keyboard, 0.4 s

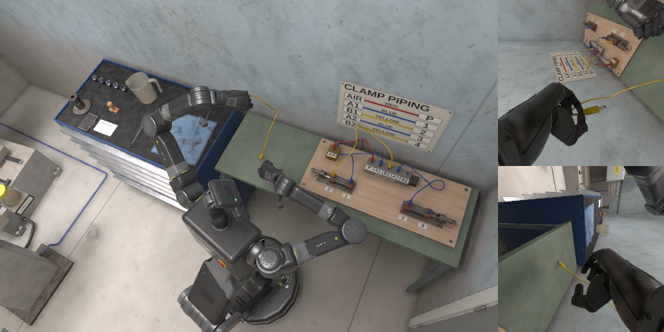R -134 1444 743, 21 69 70, -96 1 28, 12, tips 17 28 106, 18 66 108, 7 43 74, -10 41 66, -22 39 59. L -206 1153 911, 25 67 70, -91 -9 41, 0, tips 17 -38 106, 19 -51 108, 7 -45 63, -10 -43 55, -22 -42 51. Base. Camera 1594, -15 87 46, 99 16 0

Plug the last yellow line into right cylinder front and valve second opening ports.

R> a64 f16 w42 i2 e3 l1 L> d3 r43 w1 q2 l4 thumb 0 -1 -1 index 0 0 -1
